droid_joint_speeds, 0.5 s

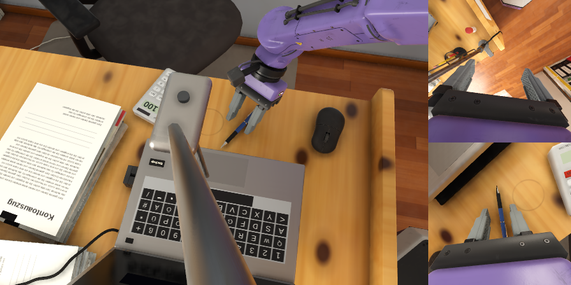R joints 126 48 -49 77 85 -63 70, 356 -689 39, 49 13 -86, 25 -97 0, 40. L joints 127 -11 64 51 -5 -111 90, 515 -91 348, 0 0 -100, 0 100 0, 94. Torso joints 715. Camera 594 -416 712, -22 -36 -91, -83 56 -2

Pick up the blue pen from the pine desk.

[-0.05, 0.04, 0.06, -0.04, 0.00, 0.03, 0.00, 0.57, 0.00, 0.00, 0.00, 0.00, 0.00, 0.00, 0.00, 0.00, 0.000]
